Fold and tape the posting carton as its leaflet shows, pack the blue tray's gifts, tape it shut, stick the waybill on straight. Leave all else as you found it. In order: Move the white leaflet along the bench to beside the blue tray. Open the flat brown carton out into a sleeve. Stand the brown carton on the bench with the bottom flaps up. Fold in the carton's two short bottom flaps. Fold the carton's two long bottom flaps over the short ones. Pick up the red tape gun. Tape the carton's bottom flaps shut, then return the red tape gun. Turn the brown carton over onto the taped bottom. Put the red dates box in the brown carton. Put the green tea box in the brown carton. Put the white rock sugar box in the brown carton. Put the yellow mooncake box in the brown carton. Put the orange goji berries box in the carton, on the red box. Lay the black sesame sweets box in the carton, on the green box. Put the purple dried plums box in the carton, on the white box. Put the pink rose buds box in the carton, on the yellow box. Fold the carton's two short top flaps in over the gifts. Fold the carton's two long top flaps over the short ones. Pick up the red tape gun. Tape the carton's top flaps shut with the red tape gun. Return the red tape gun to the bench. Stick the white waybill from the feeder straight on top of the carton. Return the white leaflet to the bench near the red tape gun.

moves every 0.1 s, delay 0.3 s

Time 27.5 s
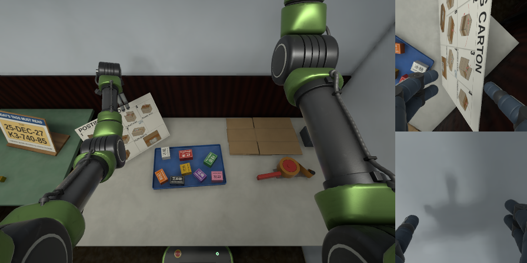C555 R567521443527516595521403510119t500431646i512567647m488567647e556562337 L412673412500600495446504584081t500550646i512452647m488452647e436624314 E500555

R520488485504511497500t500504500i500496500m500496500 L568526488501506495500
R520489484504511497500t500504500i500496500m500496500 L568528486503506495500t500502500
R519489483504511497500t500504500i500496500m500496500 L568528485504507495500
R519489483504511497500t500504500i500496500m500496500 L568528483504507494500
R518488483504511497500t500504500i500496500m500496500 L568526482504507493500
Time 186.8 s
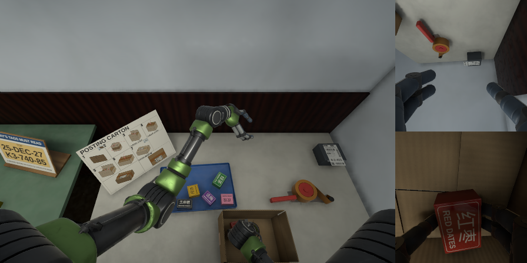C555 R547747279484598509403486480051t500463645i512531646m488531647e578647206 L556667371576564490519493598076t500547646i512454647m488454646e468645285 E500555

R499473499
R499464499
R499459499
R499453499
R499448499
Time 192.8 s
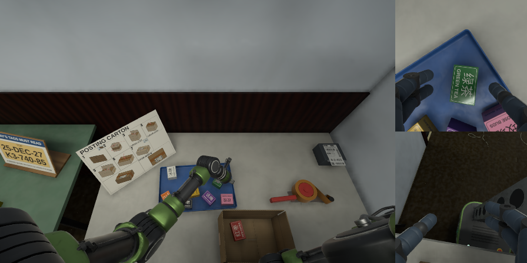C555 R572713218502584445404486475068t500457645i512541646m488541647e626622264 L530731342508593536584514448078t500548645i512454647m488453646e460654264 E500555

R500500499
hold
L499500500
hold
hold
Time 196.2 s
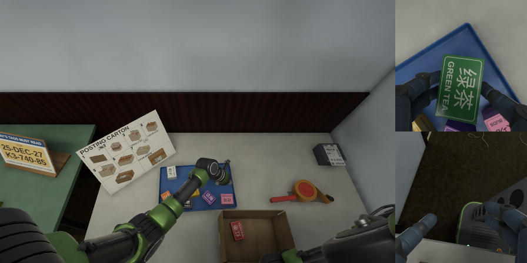C555 R572713218502584445404485475068t500457645i512541646m488541647e626622265 L529733341508593536584513448046t500531645i512469647m488469647e459654264 E500555

R499497495498501499500 L521440486501483506500
R498497495 L521433482502479504500
R498497495498501500500 L519431478502477502500
R498497495498501500500 L516431474502475498500
R499497496e500499502 L514433472502475496500
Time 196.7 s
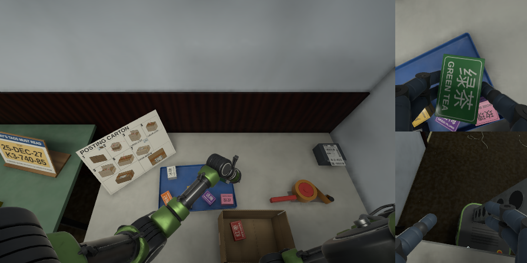C555 R572712216502582443404485476068t500457645i512541646m488541647e626622265 L536713337494593537592520465046t500531645i512469647m488469647e462655261 E500555

R499497496 L511442473502477494500
R499498497499500500500e500499503 L508454477501481494500e506499495
Re501500499 L504472485500488496500
hold
hold
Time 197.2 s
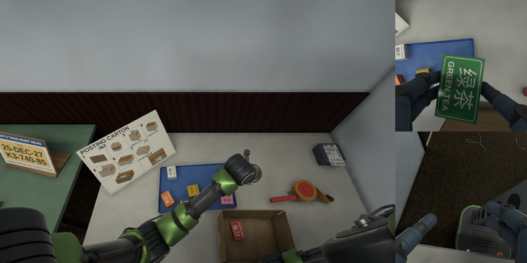C555 R572712215501581442404485477068t500457645i512541646m488541647e626622265 L542687327486592536599515498046t500531645i512469647m488469647e464655258 E500555

hold
hold
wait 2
B494496500
L499499499 B483490500
L500498497501500500500 B470483500
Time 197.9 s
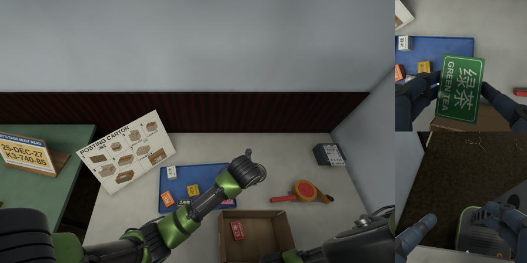C555 R572711215501581441404485477068t500457645i512541646m488541647e626621265 L543682324486593535599513505046t500531645i512469647m488469647e465655258 E500555

B460477500
B453472500
B448470499
B447469499
B450471500
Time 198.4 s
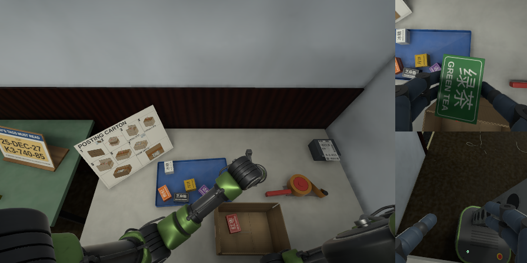C555 R572711214501581441404485477068t500457645i512541646m488541647e629621260 L543682322486593535599513505046t500531645i512469647m488469647e467655253 E500555

B456474500
L497500502 B464479500
B474485500
B486492500
hold
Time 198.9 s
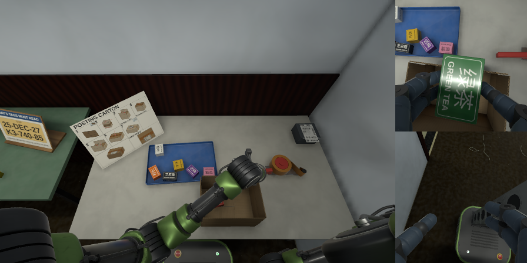C555 R571711216501581441404484477068t500457645i512541646m488541647e625622266 L542682325486592536599513505046t500531645i512469647m488469647e464655259 E500555

hold
hold
hold
hold
hold
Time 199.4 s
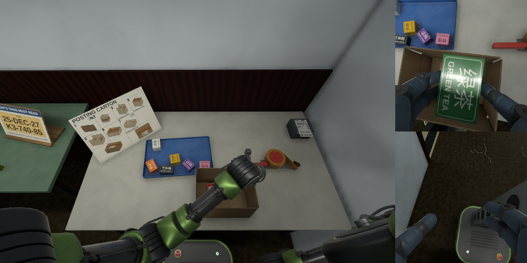C555 R571711215501581441404485477068t500457645i512541646m488541647e626622265 L543682324486592535599513505046t500531645i512469647m488469647e464655257 E500555

hold
hold
hold
hold
hold
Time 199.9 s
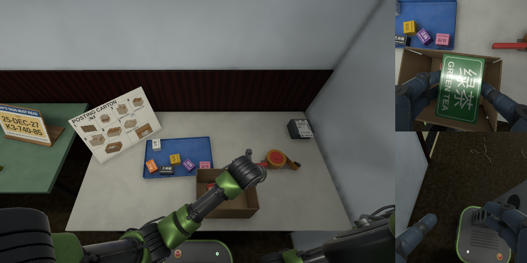C555 R572711215501581441404485477068t500457645i512541646m488541647e626621265 L543682324486592536599513505046t500531645i512469647m488469647e464655258 E500555

hold
R500502499 L499501498
R499508499e500508500 L499508499t500491499m500509498e501509500
R499517499e500518500 L499517499e501518500
R498525499e500525500 L499525499e500525500
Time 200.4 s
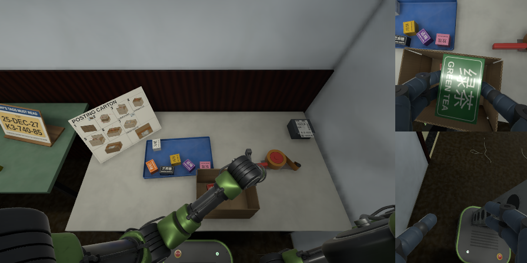C555 R572711215501581441404485477068t500457645i512541646m488541647e626621265 L543682324486592535599513505046t500531645i512469647m488469647e465655257 E500555

R499529499e499527500 L499528499e500526500
R499529499e499527500 L499528499e500525500
R499524499e501524500 L499524499e500525500
R499515499e502519501 L499515499e502521501
hold
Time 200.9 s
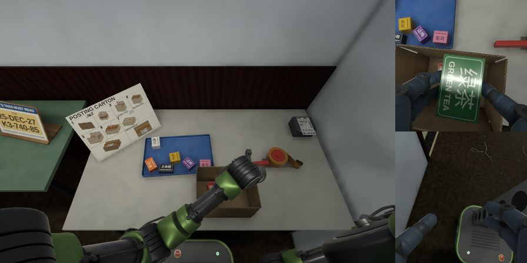C555 R572712215501581441404485477068t500457645i512541646m488541647e625623265 L543683324486592535599513505046t500532646i512470646m488469646e464656257 E500555

hold
hold
hold
hold
R498502498500502500500 L499500500
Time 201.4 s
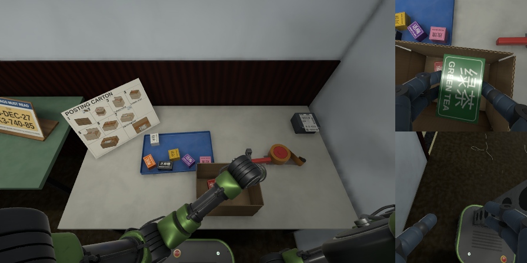C555 R572711215501581441404485477068t500457645i512541646m488541647e626621265 L543682324486592536599513505046t500532646i512470646m488470646e465655258 E500555

R498503498501504500500e501499500 L499499501
R498502498501504499500e501499501 L499498502500499500500
L499498502
R499500499500501500500
hold
hold
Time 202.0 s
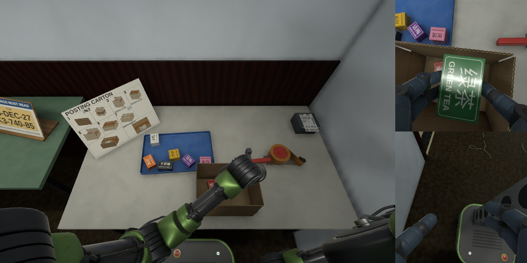C555 R571711215499581442403485481068t500457645i512541646m488541647e626621265 L543682325486592535599513506046t500532646i512470646m488470646e465654258 E500555

hold
hold
hold
R498500499 L498499498
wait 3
L500521499
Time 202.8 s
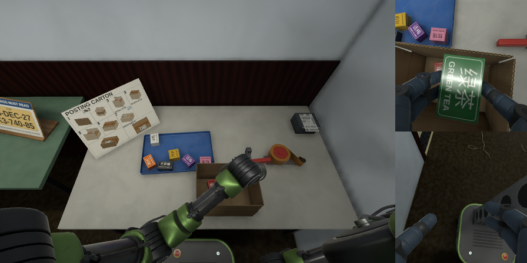C555 R571712215498581441403485482068t500457645i512541646m488541647e626621265 L543682325486592535599513506046t500532646i512470646m488470646e465654258 E500555

L500544500
L499561499
L499563499
L499561499
L499558499
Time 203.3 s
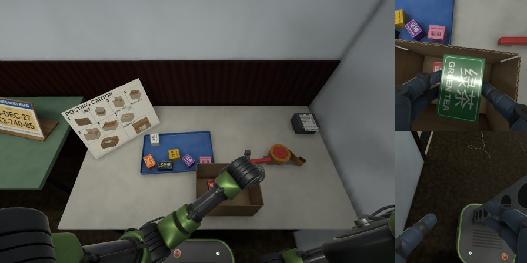C555 R571712215498581442403485482068t500457645i512541646m488541647e626621265 L543691325485592535599514506046t500532646i512470646m488470646e463655257 E500555

L499552499
L499546499
L499539500
L499534500
L499527500501501499500
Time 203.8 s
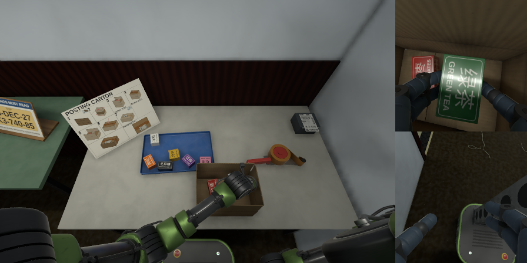C555 R571712215498581442403485482068t500457645i512541646m488541647e626621265 L543717325485592535599514506046t500532646i512470646m488470646e463655256 E500555

L499521499
L499513498
hold
hold
hold
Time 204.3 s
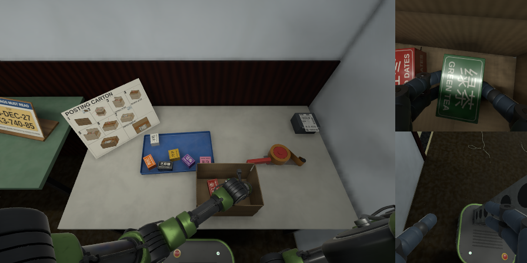C555 R571712215498581441403485482068t500457645i512541646m488541647e626621265 L543730325486592536599513506046t500532646i512470646m488470646e464655257 E500555

L499500500t500492498i500505499m500506499
Lt500497500i500502500m500502500
Lt500501500i500499500m500499500
Lt500502500i500498500m500498500
L499498499t500503500i500497500m500497500
L499495499t500504500i500496500m500496500
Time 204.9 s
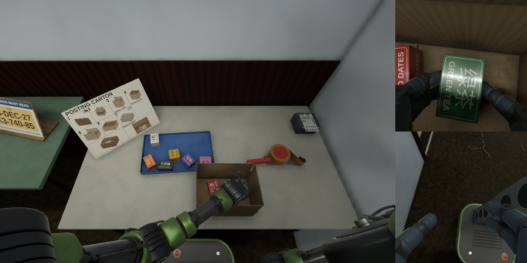C555 R571712215498581441403485482068t500457645i512541646m488541647e626621265 L543732325486592536599513505047t500533646i512469647m488469647e464655258 E500555

L499485498t500511500i500489500m500489500
L499473498t500512500i500488500m500488500
L499463499
L499458499
L499453500t500501500
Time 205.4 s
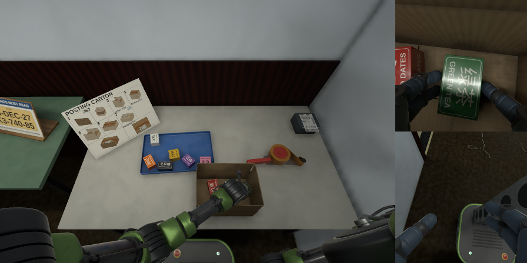C555 R571712215498581441403485482068t500457645i512541646m488541647e626621265 L543730325486592536599513505058t500539646i512464647m488464647e464655257 E500555

L499448499
L499442499
L499438500
L498439502500501501500
L495443506500502502500
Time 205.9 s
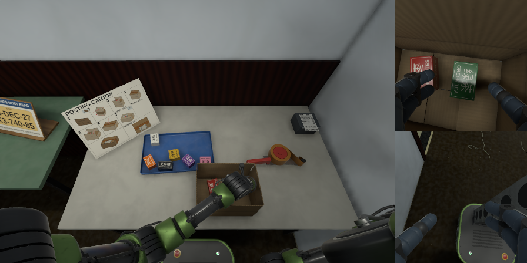C555 R571712215498581441403485482068t500457645i512541646m488541647e626621265 L543711325486592536599512505076t500547646i512455647m488455646e461656256 E500555

L491452513500504504500
L486461521500508507500
L475472534501514513500
L465479545502521518500
L457489550503526521500
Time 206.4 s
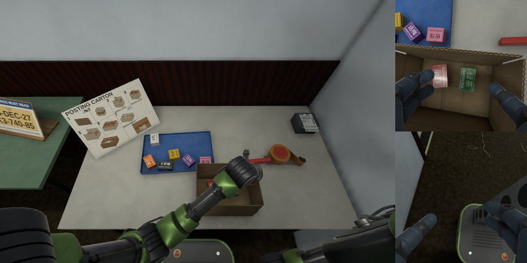C555 R571712215498581441403485482068t500457645i512541646m488541647e626621265 L541684328485592537599515502076t500547646i512455647m488455646e465654260 E500555

L453497549503528522500
L451505545503529522500
L451511542503530522500
L452516539503531521500
L453519536502531521500
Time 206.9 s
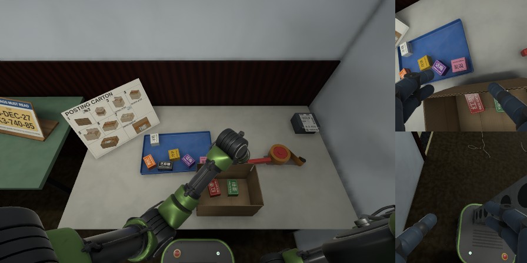C555 R571712215498581441403485482068t500457645i512541646m488541647e626621265 L524678349475585547585543470076t500547646i512455647m488455646e467652269 E500555

L452523533501531520500
L452525530500532520500
L452527527500532520500
L453528524499532520500
L453528522499532519500
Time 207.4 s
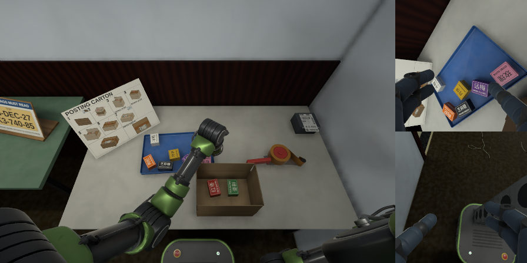C555 R571712215498581442403485482068t500457645i512541646m488541647e626621265 L505685365475575561550564441076t500547646i512455647m488455646e463652272 E500555

L453527521498532519500
L453525520498532519500
L454524519497532520500
L455522517497532520500
L455520517496531520500
